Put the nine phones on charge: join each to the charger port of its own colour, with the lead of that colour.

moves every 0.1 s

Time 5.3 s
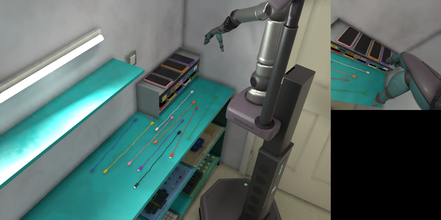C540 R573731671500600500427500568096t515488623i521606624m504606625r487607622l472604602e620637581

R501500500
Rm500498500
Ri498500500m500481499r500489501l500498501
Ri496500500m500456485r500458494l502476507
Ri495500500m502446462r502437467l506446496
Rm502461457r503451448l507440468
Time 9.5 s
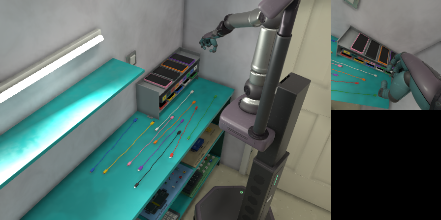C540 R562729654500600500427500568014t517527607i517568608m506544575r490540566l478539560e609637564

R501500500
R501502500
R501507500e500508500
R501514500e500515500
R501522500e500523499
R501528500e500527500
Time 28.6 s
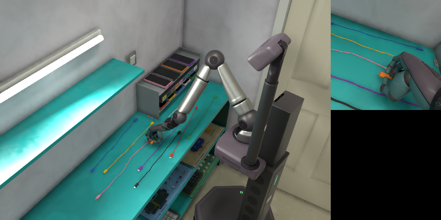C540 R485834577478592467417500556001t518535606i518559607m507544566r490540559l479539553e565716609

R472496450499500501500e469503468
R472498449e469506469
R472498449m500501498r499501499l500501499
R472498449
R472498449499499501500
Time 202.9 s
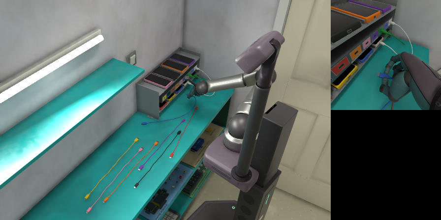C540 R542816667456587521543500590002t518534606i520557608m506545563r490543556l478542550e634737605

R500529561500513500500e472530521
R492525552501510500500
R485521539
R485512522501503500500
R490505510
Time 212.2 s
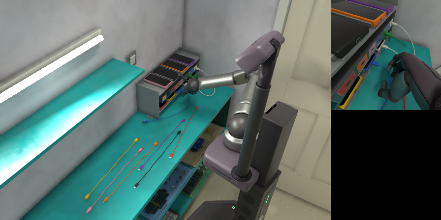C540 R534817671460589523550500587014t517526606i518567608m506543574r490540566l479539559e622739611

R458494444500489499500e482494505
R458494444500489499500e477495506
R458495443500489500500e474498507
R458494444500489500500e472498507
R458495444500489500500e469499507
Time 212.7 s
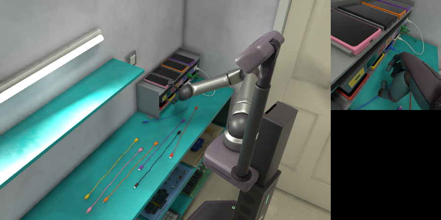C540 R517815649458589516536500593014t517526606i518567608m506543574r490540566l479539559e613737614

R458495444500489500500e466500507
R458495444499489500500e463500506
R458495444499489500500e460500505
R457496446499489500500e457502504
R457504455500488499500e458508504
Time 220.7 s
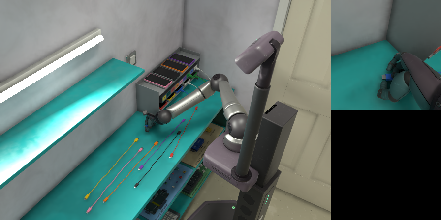C540 R475841619456590496491500600017t518524606i517569607m506544573r490540564l479539559e577757618

R506481500500497500500t500507499i501494498m500500498r500501499l500500499
R514476502500491500500t500509498i501492497r500500497l501500497e526479503
R523476503500485500500t500499501i500502501m500500502r500500502l500500501e539476503
R528477504500481500500i499504502m500500502r500500502l500500502e545473501
R525481503500483500500m500500502r500500502e539476499
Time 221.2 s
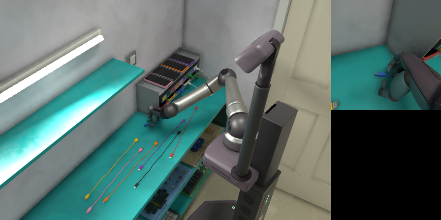C540 R481833619457590490476500597013t517527606i517567607m506544573r490540565l479539559e587749619

Rm500500502r500500501l500500501
R508494500
R502498499500498500500m500500501
R501499500
hold
hold
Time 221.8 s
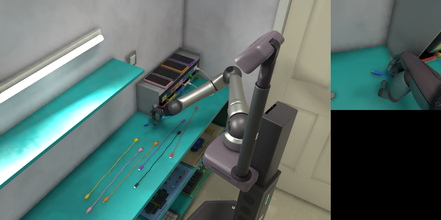C540 R484831620458590487469500595014t517526606i517567607m506543574r490540566l478539560e593745618

R495502501500497500500
R488504502500494500500
R483507503500491500500
R482508503500491500500
R487512501
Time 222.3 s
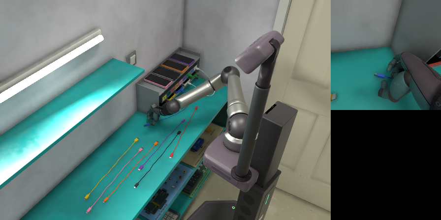C540 R480832621460590483462500592014t517526606i517567607m506543574r490540566l478539560e590745618

R493515500
R498514498
R501511497
R503506494e502510501
R505502492
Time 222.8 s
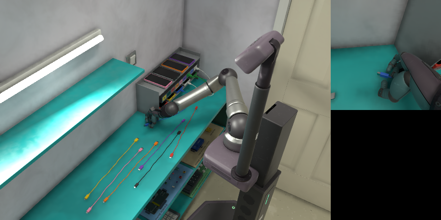C540 R478837620460590482459500591014t517526606i517567607m506543574r490540566l478539560e588749619

R505500491
R505498491
R504498492
R504498493
R504499492t500504499i500496499m500500499r500500499l501500499
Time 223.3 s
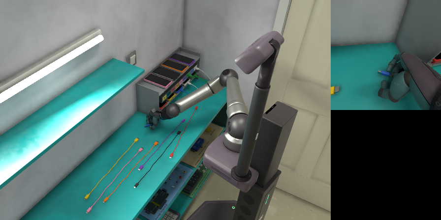C540 R480837617460590482460500591014t517526606i517567607m506543574r490540566l478539560e589750619

R504501491t500501500i500499500m499500500r500500501l501500500
R504505493t501506498i501495498m500500499r500500499l500500499
R503508495t500499500i500500501m500500501r500500501l500500501
Rt500504499i501496499m500500499r500500499l500500499
R500504500t500498501i500501501m500500501r500500501l500500501
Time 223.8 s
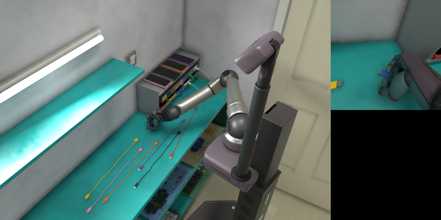C540 R481839615460590482460500592009t518530605i518564607m506543574r490540566l479539559e590751619

R497501507
R494501513500499500500t500498501i499501501e496500500
R494504513i499501501e496505500
R496508509e499507501
hold
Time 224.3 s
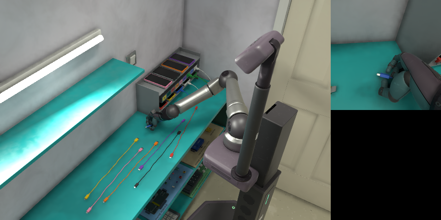C540 R479841618460590482459500591010t518529606i518564608m506543574r490540566l479539560e589752619

R500503501
Rt500501500
Rt500505500i501495500
hold
hold
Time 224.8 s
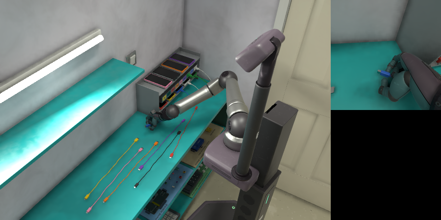C540 R479841619460590482459500591005t519532606i518561607m506543574r490540566l479539560e589753619

Ri500496500
Rt499502500i500496500
Ri500496501
Rt499503501i500496501
Rt499503501i500496501
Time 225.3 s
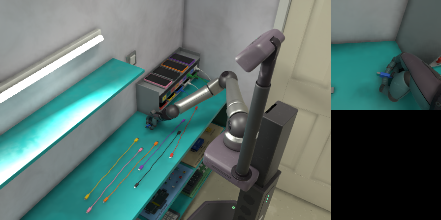C540 R479841619460590482459500591000t518535606i519556608m506543574r490540566l479539560e589753619

Rt499502499i500498499l500500499
Rt500508496i501492496m500500497r500500497l500500498
Rt501513492i503488492l501500497
Rt501514492i503487492m500500497r500500497
Rm500500497r500500497l501501497
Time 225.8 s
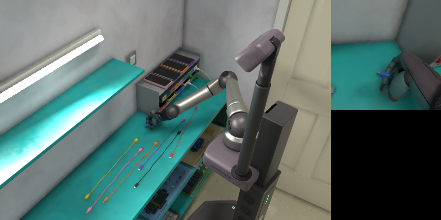C540 R479841619460590482459500591000t518536606i519555608m506543571r490540563l479539557e589753619

R501497499m500500497r500500497
R501492499m500500497r500500497l500500498
R500480499m500500497r500500497l500500498
R500471499t500509495i502490495m500500497l500500498
R500474499t500506497i501494497m500500497r500501497l500501498
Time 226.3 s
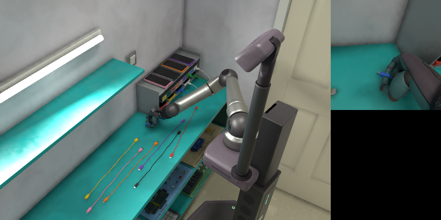C540 R479837619460590482459500591000t518536606i519555608m506544567r491540559l479540553e589749619

R501484499m500500497l500501498
Rm500501498r499501498
Rm500501498r499501499l500501499
hold
hold
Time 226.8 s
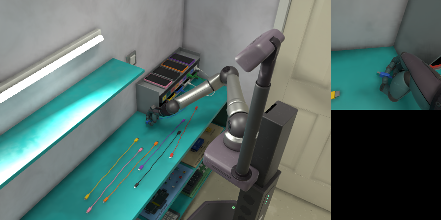C540 R479833619460590482459500591000t518536606i519555608m507545563r490542556l478542551e589745618

R506501493494502497500t500505497m500501500r500502499
R512502487487505493500i501495497
R516503482482507490500t500504498
R518504480480507489500e495478496
R517505481479507489500
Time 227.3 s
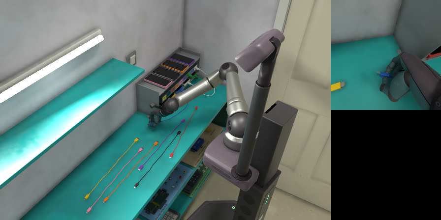C540 R484834613467589468466521592000t518536606i519555608m507545563r490543556l478542551e587738617

R516506483479507490500t500505497
R512511487478505490500t500506497i501494496
R508514491480503491500t500505497i501495497
R504512494485501493500t500502499i500498499
Rt500499500i500501500
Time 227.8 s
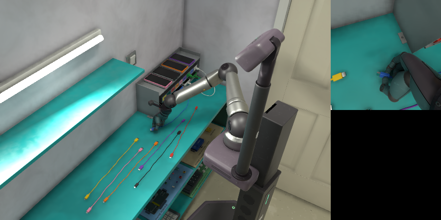C540 R488838608475581447476548584000t518535606i519555608m507545563r490543556l478542551e587739617

Rt500497500i500503500
Rt500494502i499506500
R501501499499500500500t500492501i499511500m500499505r500498504l501498502
Rt499496500i498512501m500498507l501497503
Rt499500499i498512502m500498507r500498507l500498505
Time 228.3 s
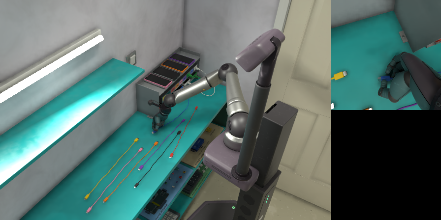C540 R488838608475580445476549583010t518528607i518561606m507544569r490541559l479539554e587740618

R501501500t500501499i498512502m500500506r500500504
R502494500i498511503r500500502l500500502
R502487500501500500500t500498500i498513503m500500502r500500502l501500502
R505485502507499502500i498511502m500500502
R507486502513497506500i499504501r500500502l500500502
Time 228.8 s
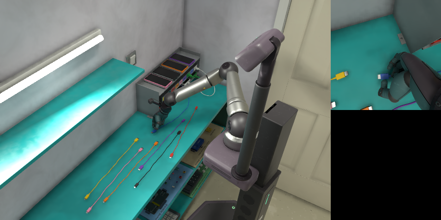C540 R488835608475582448475546585017t517527606i516575608m507544574r490541564l479539558e587738617

R510490501518496508500t500499500i501495500r500500502
R510492501520495510500i501493500l500500501
R510493500521495510500i501494499r500499501
R510493500521495511500e522511503
R510492501521496512500
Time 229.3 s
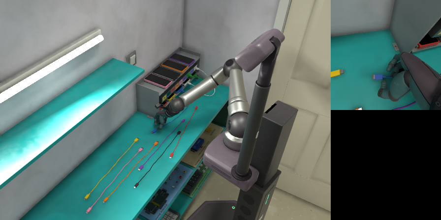C540 R492832610467590470465518592015t517526606i517568608m507544575r490540566l478539559e592732616

R509492501520496512500
R506494501514497509500
R503496500508498505500
hold
hold
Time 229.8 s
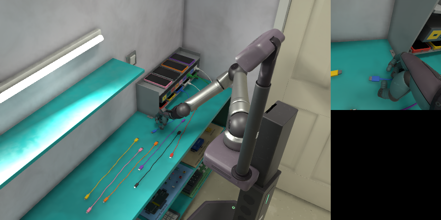C540 R493831611459590483461500592015t517526606i517568608m507544575r490540566l479539559e599739617

hold
hold
R496503498500494500500
R492507497500487500500
R489511496501482500500
R488512496501480500500
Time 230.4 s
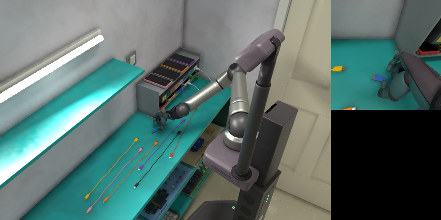C540 R491833610462590478449500586015t517526606i517568608m507544575r490540566l479539559e598739617

R489513496500480500500
R491513496500482500500
R493515497
R496516497500494501500e497517503
R498516498e499520503
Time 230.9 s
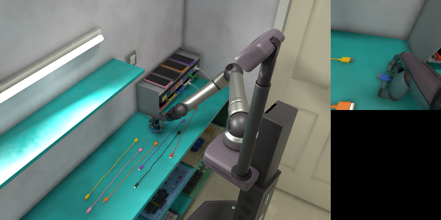C540 R488839608467590471434500575015t517526606i517568608m507544575r490540566l479539559e594740618

R500513499500499500500e503517503
Re502511502
R501503500
Rt499499500i500499500
Rt500505499i501493498m500500498r500501498l500501499
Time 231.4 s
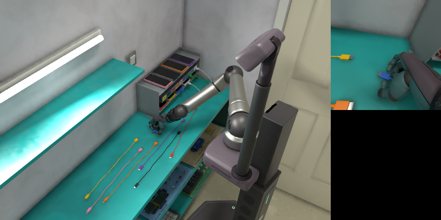C540 R488841608467590471434500575015t518526606i517567607m507544574r490540566l478539559e595744618

Rt500510497i502489496m500500497r500500497l501500497
Rt500513495i502487494m500500497r500500497l501501497
Rt500511496i501490496m500500497r500500497
Rm500500497r500500497l501500498
Rt501511496i502490496m500500497r500500497l500500498
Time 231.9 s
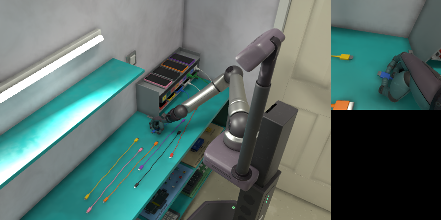C540 R488841608467590471434500575005t518532605i518560606m507544569r490540561l479540555e595744618

R500498500t501512495i502489495m500500497r500500497l500500498
R500494499i502488495m500500497r500500497l500500498
R500484499m500500497r500501497l500501498
R501471499t500508496i502491496m500500497l500501498
R505460503500501500500t499504498i501495498m500500497
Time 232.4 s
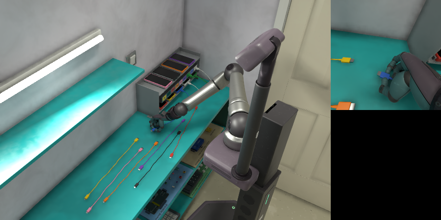C540 R488836608467590471434500575004t519533606i518560607m507544564r491541557l479541552e595740618

R512454509500504500500m500501498r499501499l500501499
R523457519500508500500
R535464530500513500500i501494497r499501499
R544472538500517501500e541473484
R550477543500519500500e544479483
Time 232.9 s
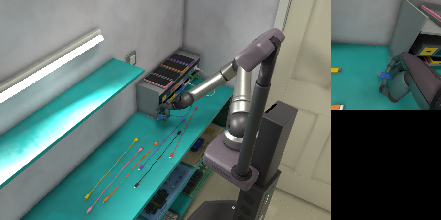C540 R499821618463590476445500584005t518533606i518560607m507545563r490542556l478542551e602722612

R552480544500520500500e542481482
R552480545500519500500
R551481546500519500500
R550482547500519500500
R549483549500520500500e521480480
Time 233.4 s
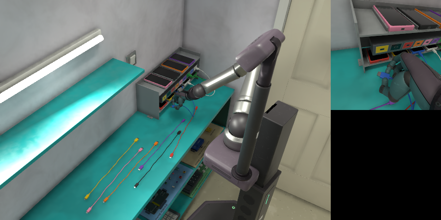C540 R519814637458590487470500595005t518533606i518560607m507545563r490542556l478542551e617713603

R548484550500520500500
R547486552500520500500
R544487554500520500500
R541489555500520500500e499488492
R539490557500520500500e495492497
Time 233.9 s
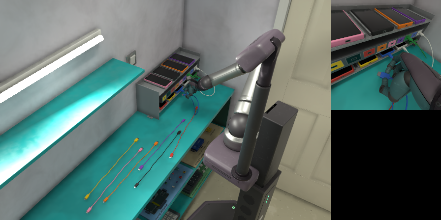C540 R537809659456590498497500600005t518533606i518560607m507545563r490542556l478542551e620706597

R538492559501520500500
R535494561501520500500
R533496562501521499500e482503508
R530497563500521499500t500505498i501494496r500501500e480507512
R528498563500520499500t500504498
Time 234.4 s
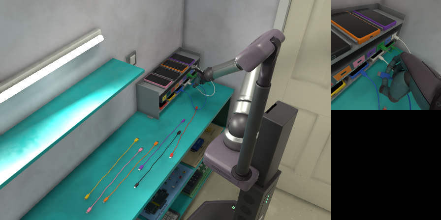C540 R551807684457590511525500597005t518533606i518560607m507545563r490542556l478542551e615706599

R528498563500520500500i501494497
R527499564501520500500t500505497i501493496
R525500564501520500500t501507496i502492495
R515502559501517500500t501508496i502490495
R502506549500513500500t501510496i502489494
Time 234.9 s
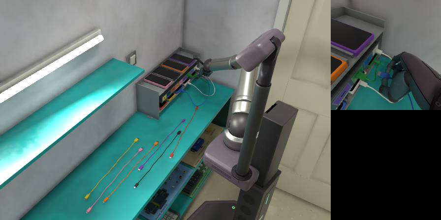C540 R561808710461590521549500587005t519533606i518560607m507545563r490543556l478542551e609716607

R493507534t500511495i502488493
R491505518t501512494
Rt500510495i502489494
Rt500506497i502493496m500500499r500501499
Rt499504498i501494497
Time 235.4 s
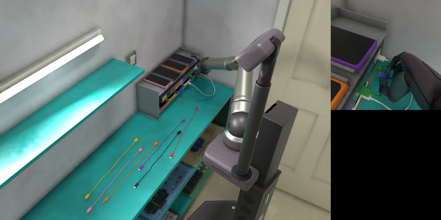C540 R559810717462590523553500585005t518533606i519560607m507545562r490543556l478542551e605724612

hold
R500499499t500504498
hold
hold
R495498503501500500500
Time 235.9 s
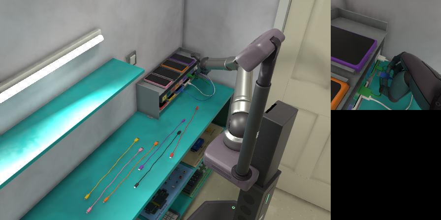C540 R558810717462590523553500585005t518533606i518560607m507545562r490543556l478542551e605724612

R489497507502500500500
R487497508
R488498506
R493498503
R495498502
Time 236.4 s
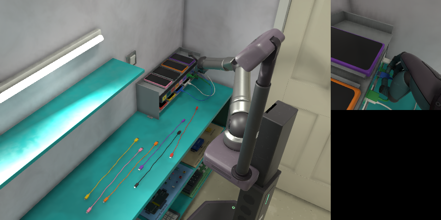C540 R555809720462589524553499585005t518533606i518560607m507545562r490543556l478542551e602726613

R495498501500501500500
R494498501500502500500
R494499500i501493496m500500501
R495499500t501506497i502492495
Rt501508496i502491494
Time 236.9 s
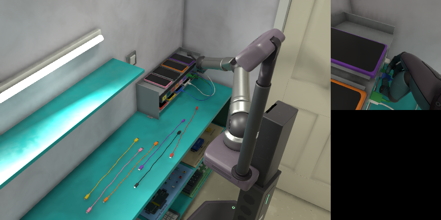C540 R553809721463589525554499584005t518533606i519559607m507545563r490543556l478542551e600727614

Rt501509495i502490494
Rt500505497i501494497m500500499
Rt500504498i501495498
Rt500505497i501494497
R499498499501499499500t501511494i502490494m500500501r500499501
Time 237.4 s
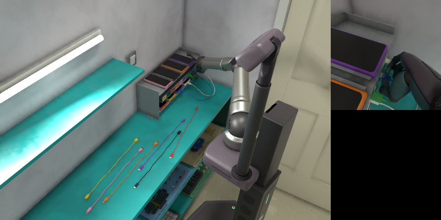C540 R553809721463589525554499584005t518533607i518559607m507545562r490543556l478542551e600727614

R498498500502497496500t502518490i503484490m500500502l500500501
R496498500503496495500t502518489m500500501
R493498501502498496500t503521487i504481488r500501500
R491498500t504524484i504479486l501500499
Rt505526481i505477483
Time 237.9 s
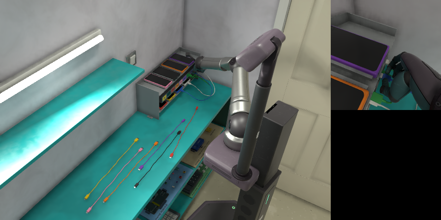C540 R553809721467591526552495585004t516533607i518559607m507545563r490543556l478542551e598727614

Rt506527480i506476482r500500499
R493499500
hold
hold
hold
R494499499502499498500
